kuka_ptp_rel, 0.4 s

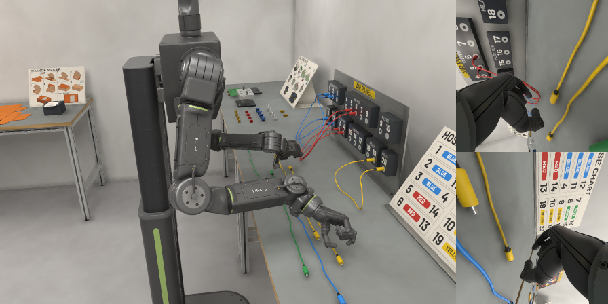R joints -18 26 -8 108 -37 -60 19, 404 -393 47, 6 -74 -67, 100 1 8, 13, tips 14 22 91, 14 57 92, 6 37 62, -8 34 56, -18 33 51. L joints -9 3 -26 103 -59 -75 19, 413 209 48, 1 74 -68, -100 -4 -6, 14, tips 14 -21 90, 14 -58 91, 6 -37 62, -8 -34 56, -18 -33 50. Torso joints 880. Base. Camera 47 -1218 687, 7 92 -38, 99 -10 -5

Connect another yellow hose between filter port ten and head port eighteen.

R: PTP_REL {A1 1.07, A2 -2.56, A3 -0.52, A4 -5.72, A5 -4.05, A6 2.04, A7 3.84}
R: GRIP(12.8)
L: PTP_REL {A1 0.44, A2 0.61, A3 -1.10, A4 -5.34, A5 -0.51, A6 4.08, A7 3.64}
